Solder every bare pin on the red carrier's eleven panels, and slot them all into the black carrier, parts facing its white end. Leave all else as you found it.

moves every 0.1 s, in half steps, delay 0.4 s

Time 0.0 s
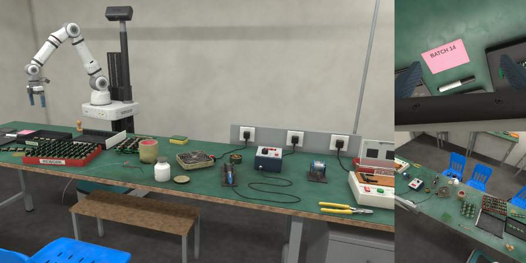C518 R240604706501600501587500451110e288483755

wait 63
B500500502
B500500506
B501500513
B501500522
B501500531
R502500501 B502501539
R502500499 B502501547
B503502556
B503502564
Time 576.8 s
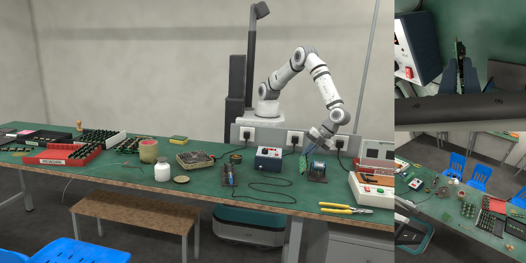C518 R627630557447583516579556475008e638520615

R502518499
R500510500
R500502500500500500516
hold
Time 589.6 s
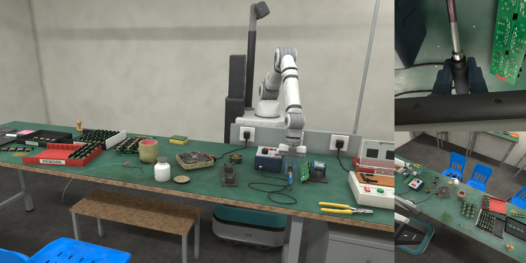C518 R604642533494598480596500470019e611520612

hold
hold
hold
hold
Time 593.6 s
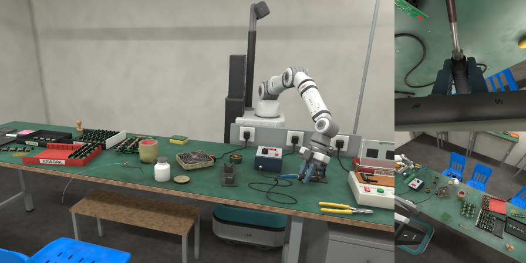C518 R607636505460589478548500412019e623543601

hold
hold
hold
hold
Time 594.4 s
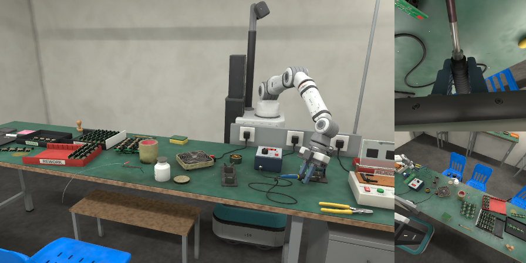C518 R607636505460589478548500412019e623543601

R470472510499462502500
R466494540500464500500
R479524563500464500500
R495542569500466500500
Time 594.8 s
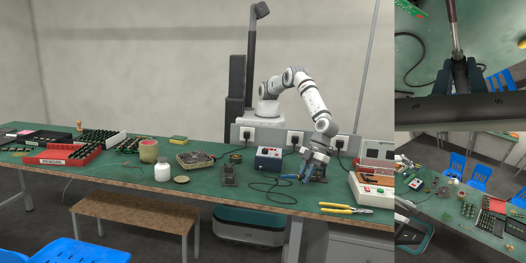C518 R607635504461589476552500415019e622542601

R511542544500478500500
R513530514
R511520497
R507514496
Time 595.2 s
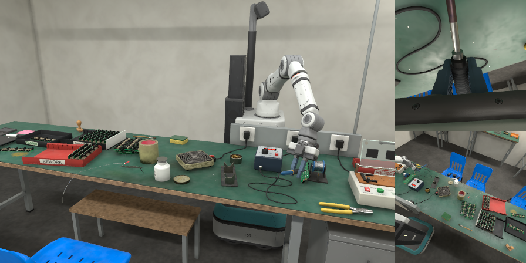C518 R601634511468588466573500432019e617528607

hold
hold
R501502498
hold
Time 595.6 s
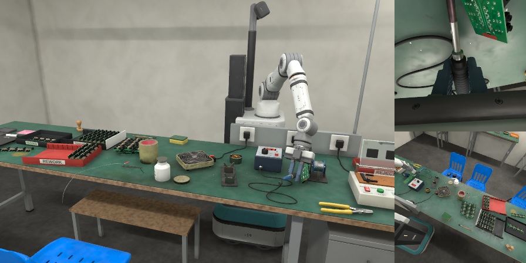C518 R603641517472588463580500440019e617527608

hold
hold
hold
hold
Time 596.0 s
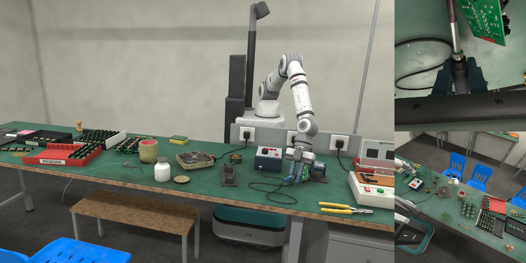C518 R603642517472589463580500440019e617528607

hold
hold
hold
hold
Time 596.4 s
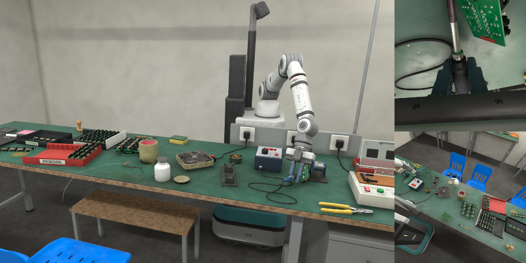C518 R603642517472589463580500440019e617528607

hold
hold
hold
hold
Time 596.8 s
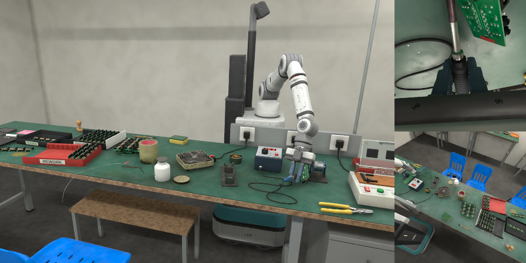C518 R603642517472589463580500440019e617528607

hold
hold
hold
hold
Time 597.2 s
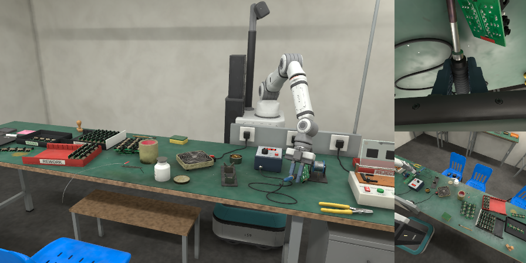C518 R603642517472589463580500440019e617528607

hold
hold
hold
hold
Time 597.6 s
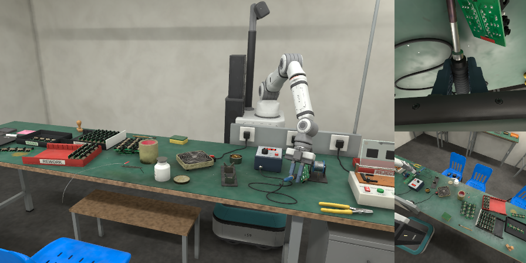C518 R603642517472589463580500440019e617528607

hold
hold
hold
hold
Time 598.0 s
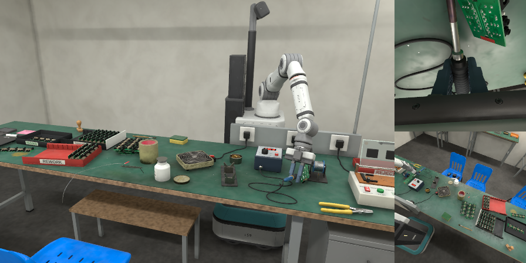C518 R603642517472589463580500440019e617528607

R500498500499500502500
R494488507502496501500
R491478518505490497500
R495486534512482493500
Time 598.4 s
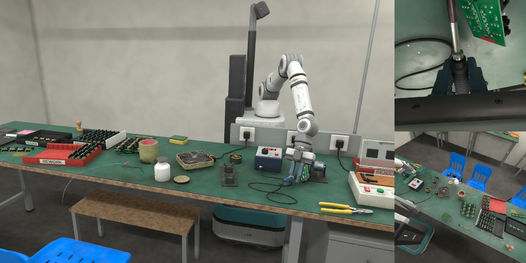C518 R603642517472589463580500440019e617528607

R503502542517476490500
R507510543520472489500
R508508546522472489500
R507508543519472491500
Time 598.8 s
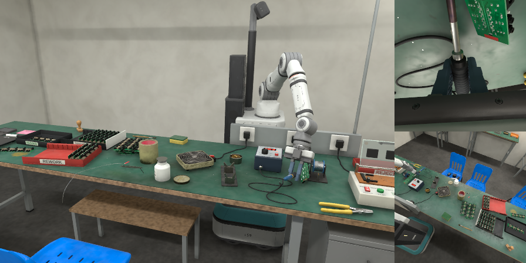C518 R602640518474590464582501443019e616525609

R508508538517476492500
R506504522510486494500
hold
R499500502
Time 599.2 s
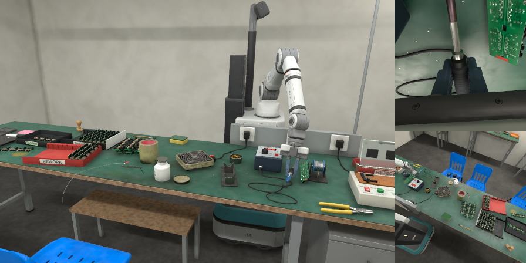C518 R603641528487595473591501460019e612521611

hold
R500500500500498500500
hold
R500500500500500500500
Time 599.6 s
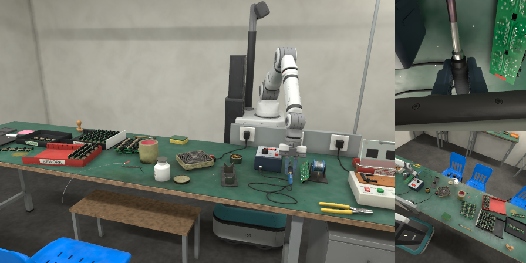C518 R604642533494598479596500470019e611520612

hold
hold
hold
hold
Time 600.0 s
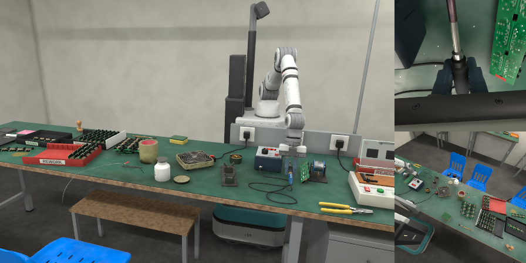C518 R604642533494598480596500471019e611520612

hold
hold
hold
hold
